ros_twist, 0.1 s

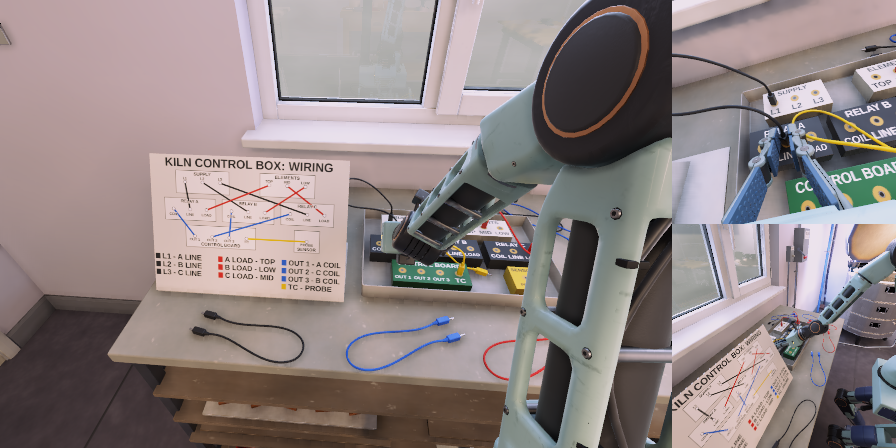R 605 46 62, 75 0 -66, 1 -100 0, 15. Base. Camera 5 142 588, 77 6 -63, 8 -100 0

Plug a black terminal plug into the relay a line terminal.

twist: {linear: {x: 0.000, y: 0.000, z: 0.005}, angular: {x: 0.00, y: 0.00, z: 0.00}}
gripper: {position: 0.000}
cmd_vel: {linear: {x: 0.000, y: 0.000}, angular: {z: 0.00}}
